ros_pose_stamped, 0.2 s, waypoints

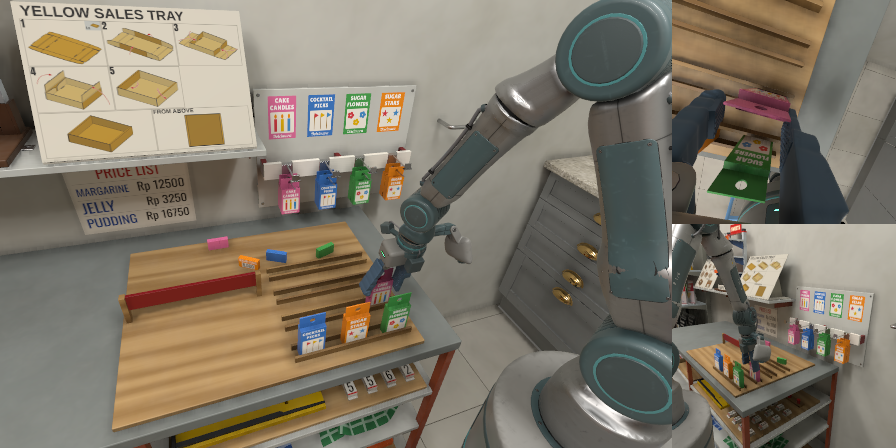R 462 66 888, 18 -3 -98, -16 -99 0, 68. Base. Camera -17 554 1507, 69 -44 -57, -49 -87 7
pose: {position: {x: 0.4619, y: 0.0665, z: 0.8876}, orientation: {x: 0.993, y: -0.082, z: 0.090, w: 0.006}}
gripper: {position: 0.0682}
base: {forward: 0.0000, left: 0.0000, turn_left: 0.000}

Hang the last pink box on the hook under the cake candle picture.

pose: {position: {x: 0.4617, y: 0.0664, z: 0.8877}, orientation: {x: 0.993, y: -0.082, z: 0.090, w: 0.005}}
gripper: {position: 0.0532}
